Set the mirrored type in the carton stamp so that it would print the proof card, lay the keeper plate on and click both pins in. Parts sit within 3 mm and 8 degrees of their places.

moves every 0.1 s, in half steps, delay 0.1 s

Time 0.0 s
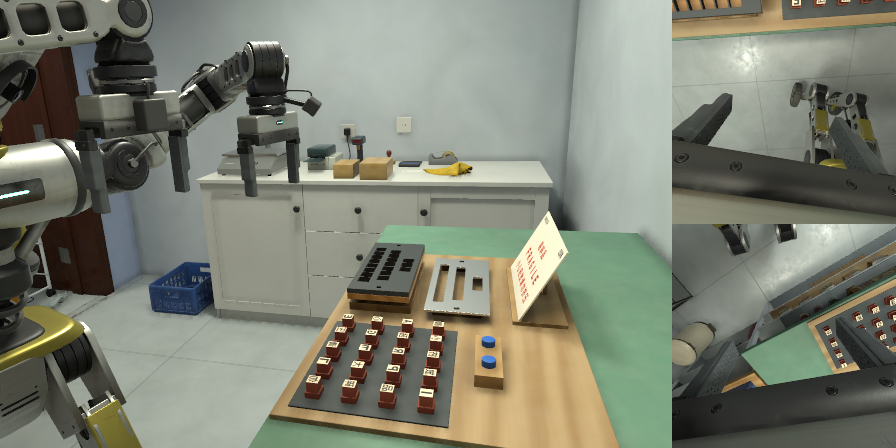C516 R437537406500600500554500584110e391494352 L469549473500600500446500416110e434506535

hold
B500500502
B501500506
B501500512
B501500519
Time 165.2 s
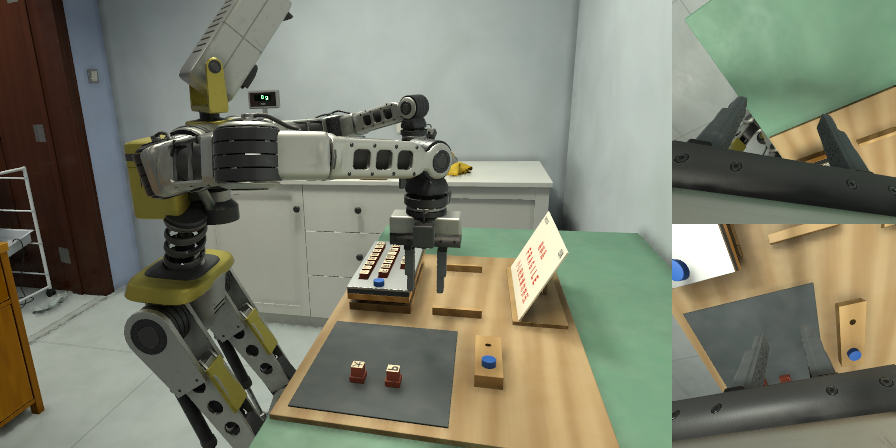C516 R535590442500600501596501473037e470526410 L549578583500600500556500417080e497540630

R561520401499500498503
R551532418
R538538441
R524534464
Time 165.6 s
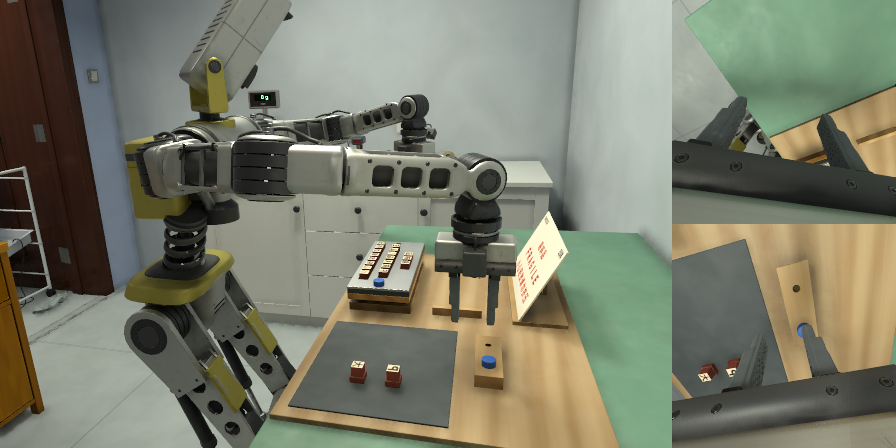C516 R548594420500600501596500473040e476531415 L549578583500600500556500417080e497540630

R512522482
R506510494
hold
hold
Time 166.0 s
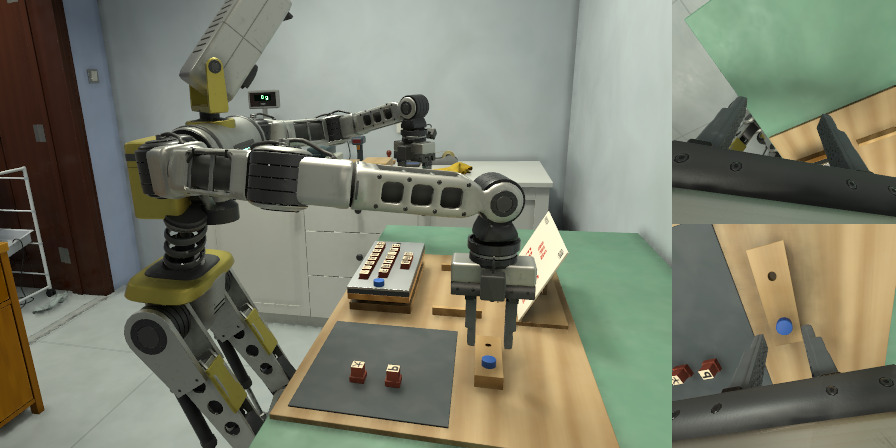C516 R551599415500600500596500473040e479534418 L549578583500600500556500417080e497540630

hold
hold
R500518500
R502536499
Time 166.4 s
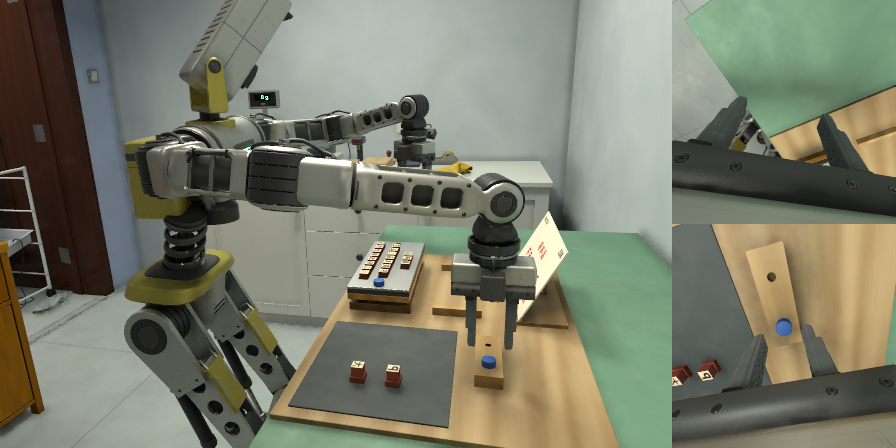C516 R551599415501600500596500473040e479534418 L549578583500600500556500417080e497540630

R500538500
R500528500
R500514500
hold
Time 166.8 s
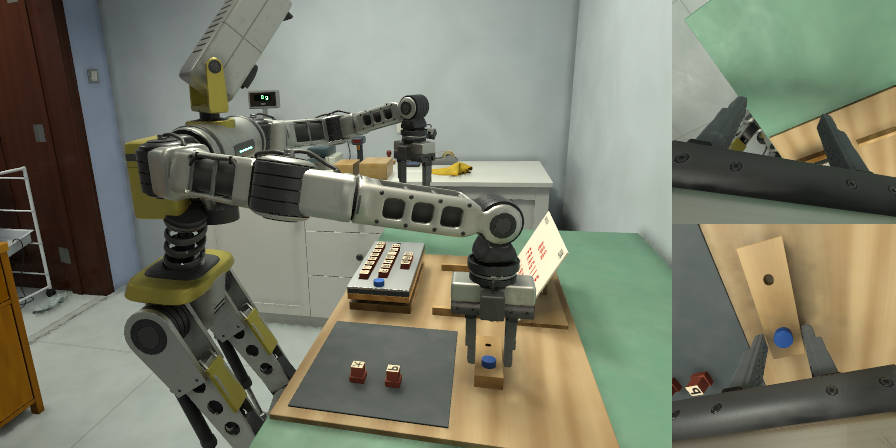C516 R551606415500600500596500473040e480538418 L549578583500600500556500417080e497540630

hold
R500500500500500500460
hold
hold
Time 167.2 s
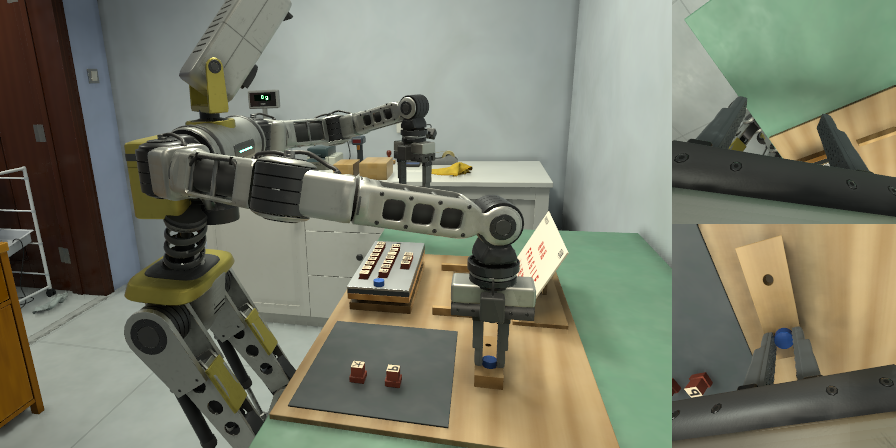C516 R551606415500600500596500473019e480538418 L549578583500600500556500417080e497540630

hold
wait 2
R500476500
R499450503
R497424517
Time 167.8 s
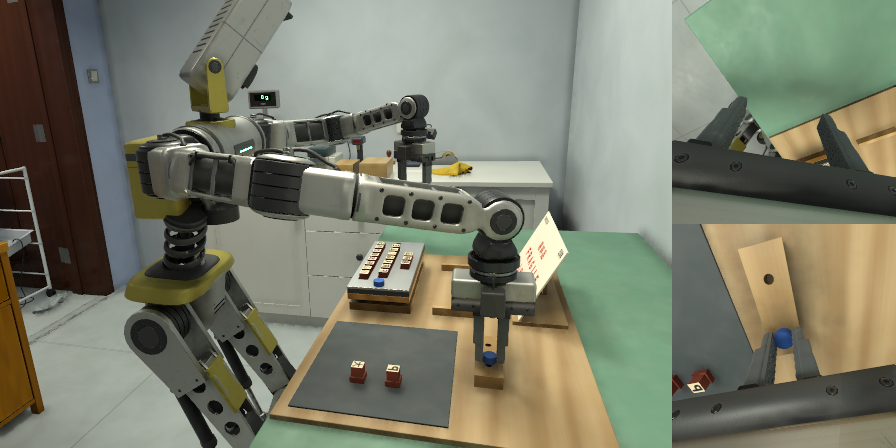C516 R551603415500600500596500473019e480537418 L549578583500600500556500417080e497540630

R495414535
R490434567
R485466599e499468503
R483488615
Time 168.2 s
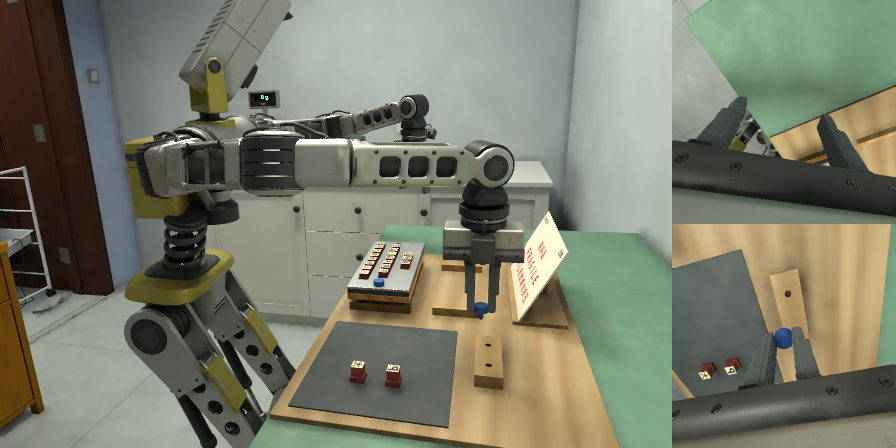C516 R549588426501600500596499473019e478529417 L549578583500600500556500417080e497540630

R481496619
R481502619
R483502618
R483500618
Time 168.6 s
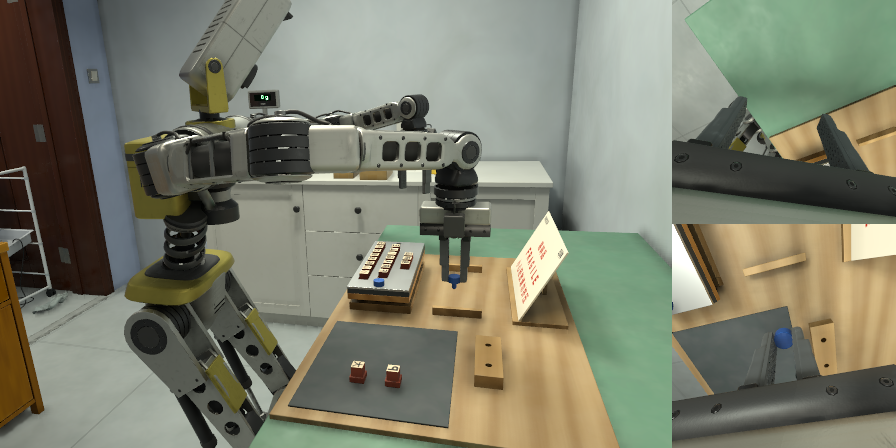C516 R545587453500600500596500473019e480525420 L549578583500600500556500417080e497540630

R483500618
R483500618e533488553
R483502618
R482500616
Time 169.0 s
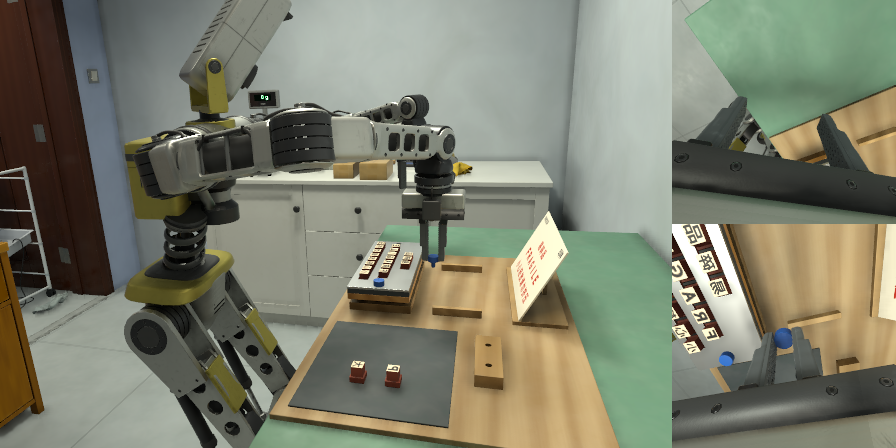C516 R541587479500600500596500473019e487523429 L549578583500600500556500417080e497540630

R482500616
R483500618
R483500618
R483502615
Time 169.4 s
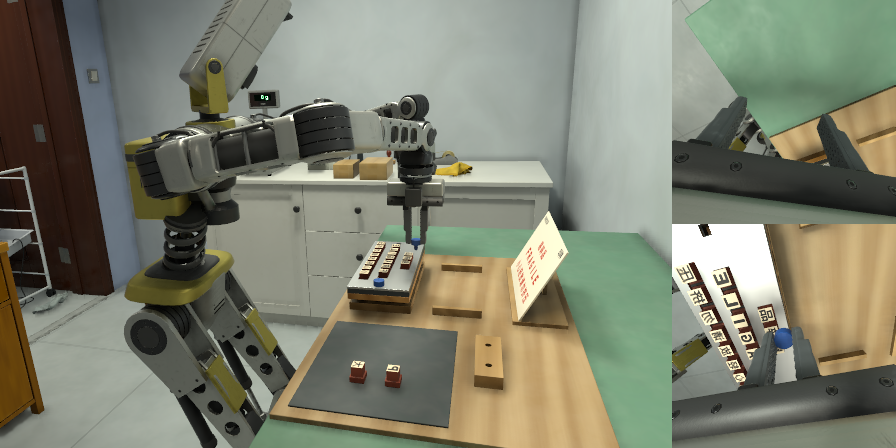C516 R537587505500600500596500473019e494523445 L549578583500600500556500417080e497540630

R484502612
R485508597
R487514578
R491520552
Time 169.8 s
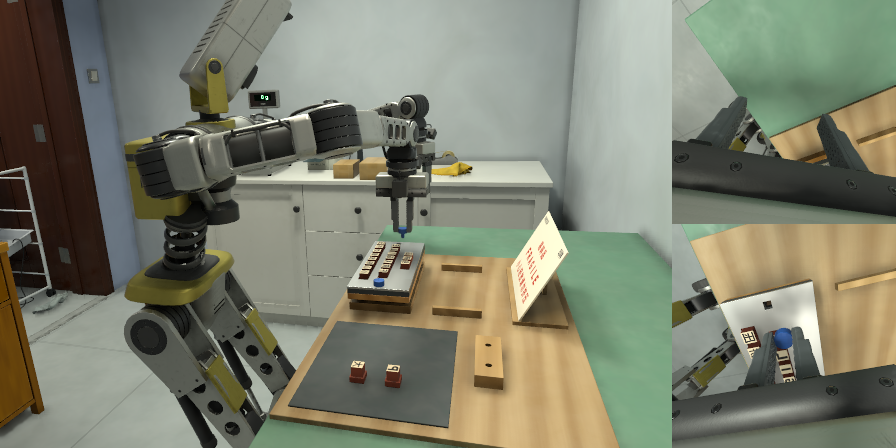C516 R533589528500600500596500473019e497524464 L549578583500600500556500417080e497540630

R496520529
R501512512
hold
hold
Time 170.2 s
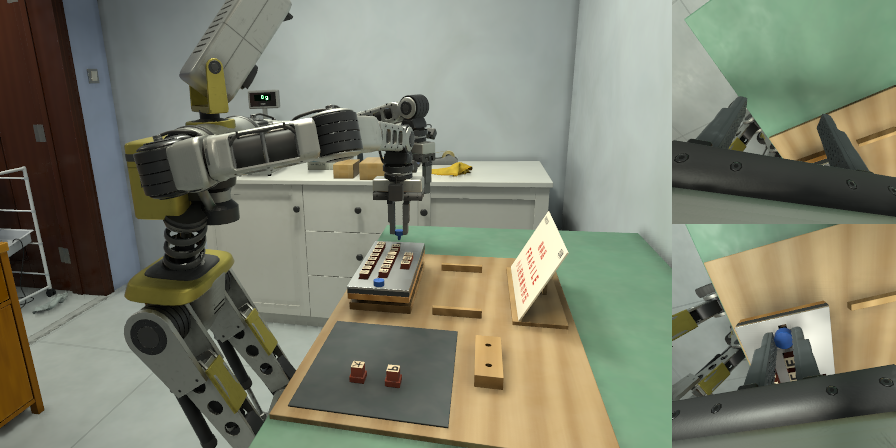C516 R533592533500600500596500473019e498526471 L549578583500600500556500417080e497540630

hold
R497508499
R496518498
R499520498
R500518500
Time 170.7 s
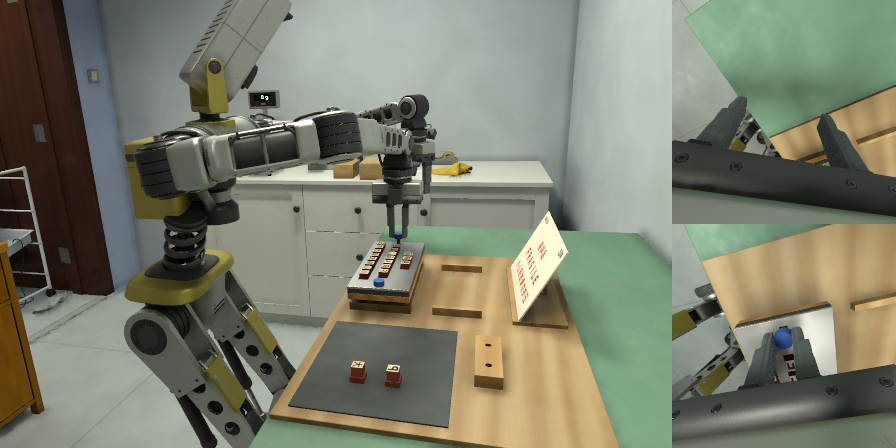C516 R532594533500600500596500473019e498527470 L549578583500600500556500417080e497540630

R500518500
R500522500
R500524500
R500528500
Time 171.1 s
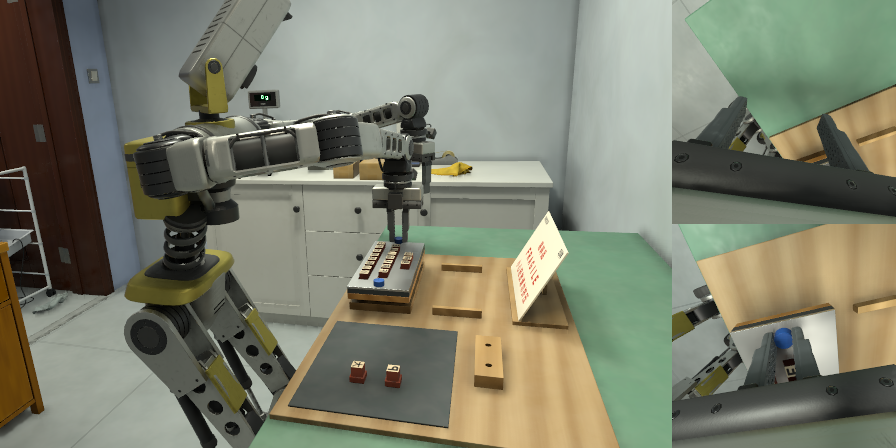C516 R532597533501600500596500473019e498529470 L549578583500600500556500417080e497540630

R500526500
R499520498
R499514498
R499508498
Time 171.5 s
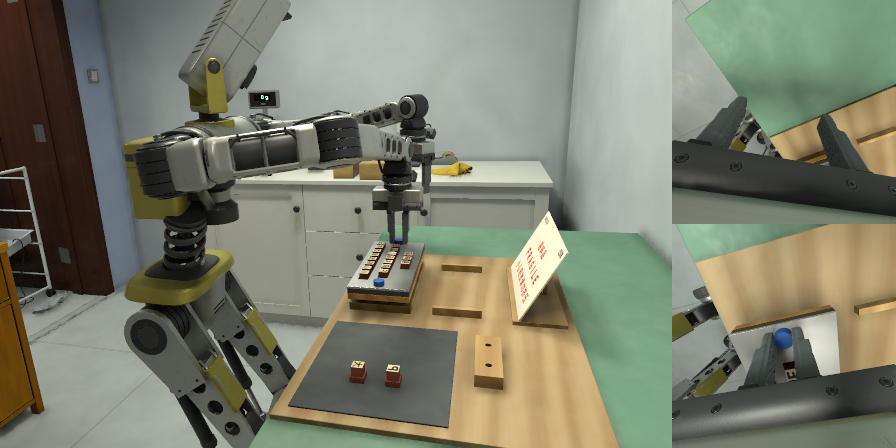C516 R532597533501600500596499473019e498530471 L549578583500600500556500417080e497540630

R499502498
R499496498
hold
hold
R499494498498500501510
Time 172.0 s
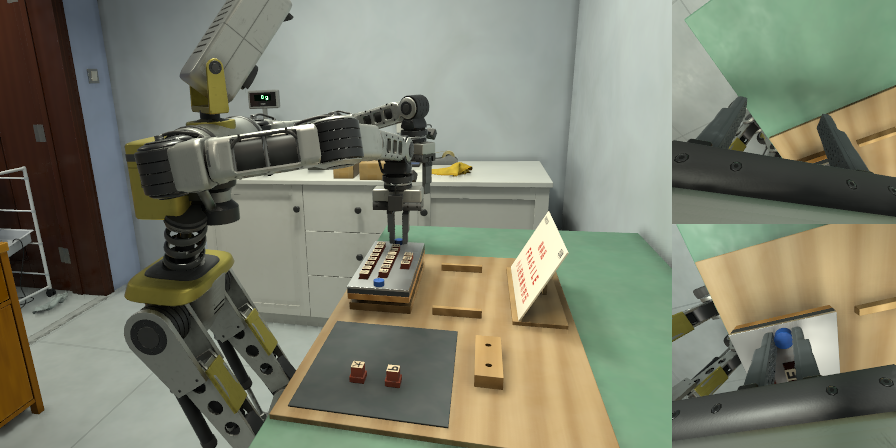C516 R532597533500600500596500473019e498529470 L549578583500600500556500417080e497540630

hold
hold
hold
R500498500500500500505
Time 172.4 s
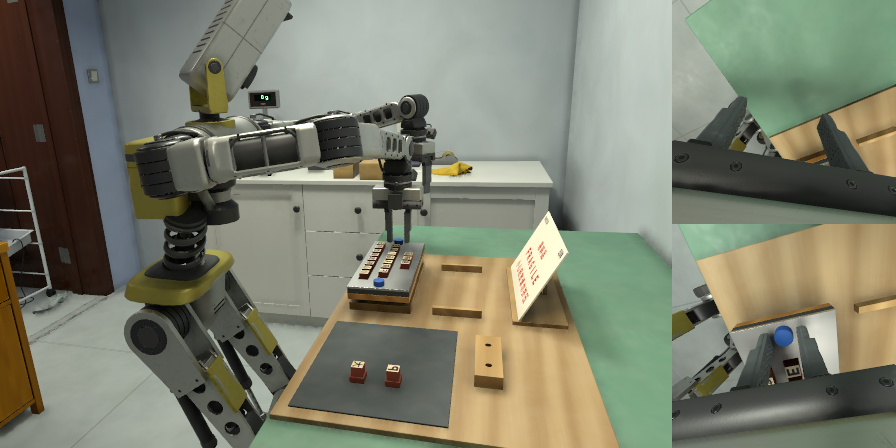C516 R532597533500600500596500473029e498529471 L549578583500600500556500417080e497540630

R500476500
R499450498500498500513
R494426492500486500500
R489410483500470500517e490446478
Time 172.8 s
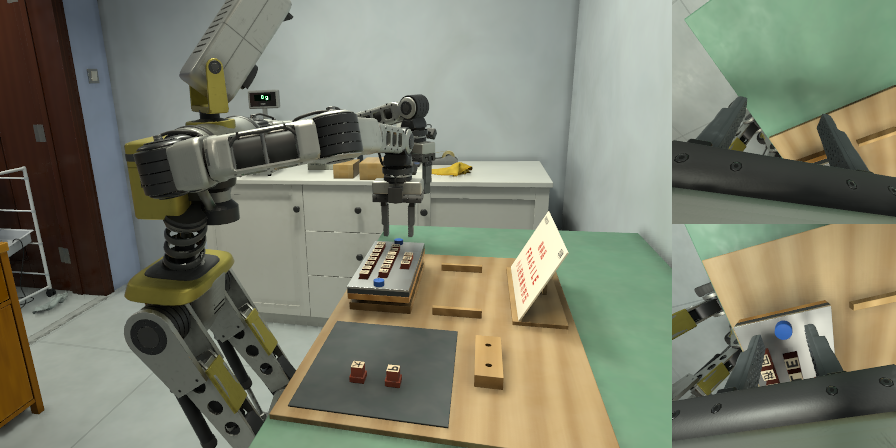C516 R532591533500600500596500473047e498526470 L549578583500600500556500417080e497540630

R478414467500446500500
R468428452500422500516
R465446444498408501500
R464458442498402501515
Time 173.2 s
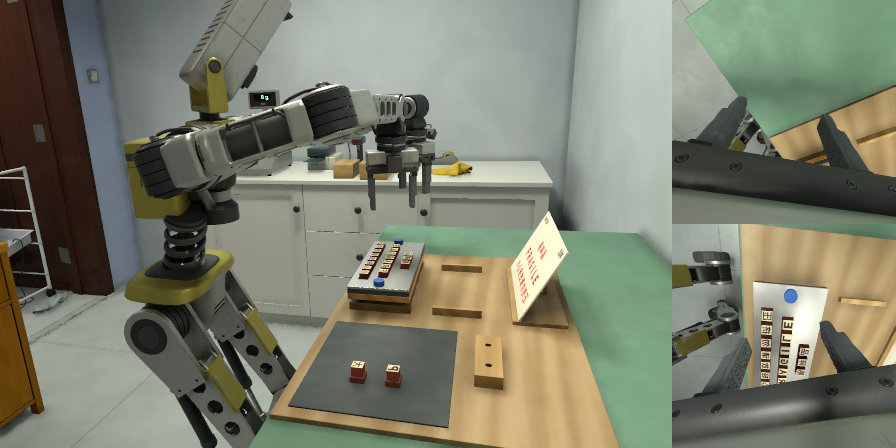C516 R527573526501600500599499513080e495516461 L549578583500600500556500417080e497540630

R461464442499402503500
R461466442499406503511
R467472450500416500500
R473476460500428500504
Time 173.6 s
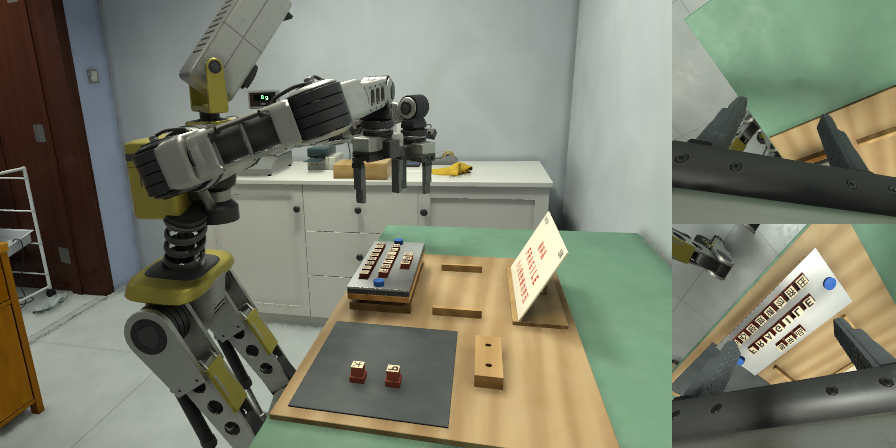C516 R519564513500600500565500576106e492515446 L549578583500600500556500417080e497540630

R480484470498448501500
R487490480498468501500
R494496492
R499498498500496500500
